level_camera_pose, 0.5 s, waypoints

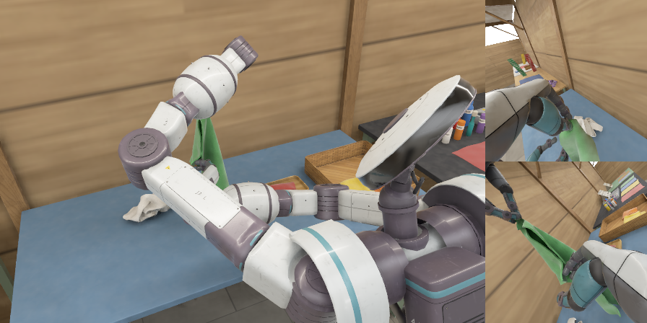R -215 765 1144, -60 18 78, 79 0 61, 40, tips 21 27 154, 30 88 154, 6 88 154. L -165 547 1216, -12 94 32, 99 11 6, 0, tips 19 -52 153, 29 -68 155, 5 -57 153. Base. Camera 1898, -2 55 84, 100 4 0
R446691536440518578579500561040t500500500i500500500m500500500 L459637554488594532599511506000t500500500i500500500m500500500 B500500500

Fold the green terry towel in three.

R447691536440518578579500561030t500507500i500496500m500495500 Lt506467484i499525488m502507496
